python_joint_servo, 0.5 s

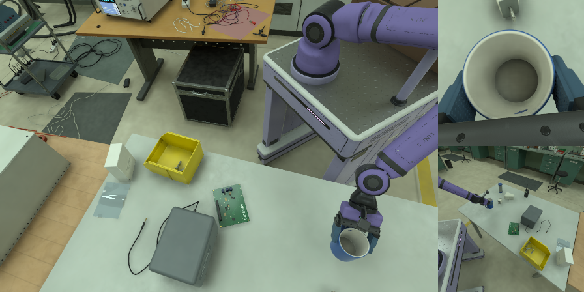R joints -104 68 -54 113 -28 -30 -100, 576 515 127, 54 49 -68, 68 -74 1, 79. Camera 911 509 888, -18 -53 -83, -88 47 -11
arm.servo_j([-1.813, 1.191, -0.936, 1.964, -0.486, -0.516, -1.742])
arm.gripper.move(0.079)

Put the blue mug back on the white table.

arm.servo_j([-1.811, 1.298, -0.915, 1.915, -0.402, -0.537, -1.743])
arm.gripper.move(0.069)
